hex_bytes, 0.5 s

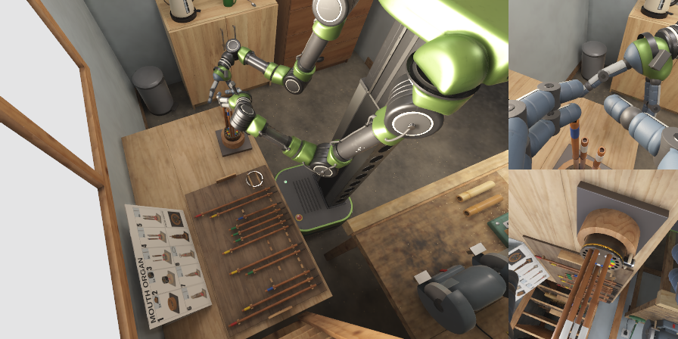R -155 975 872, 1 73 -68, 82 39 43, 126, tips 0 -75 146, 12 74 147, -12 74 147. L -129 831 769, -61 43 66, 74 1 68, 18, tips 0 18 146, 12 -17 147, -12 -17 147. Base. Camera 1911, 0 90 45, 100 0 0

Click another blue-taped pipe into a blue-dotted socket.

7FA8047FD8008008000008008008008008008008008008008027EE7CA800800800DF28007E480080080C8018008197F4800800800
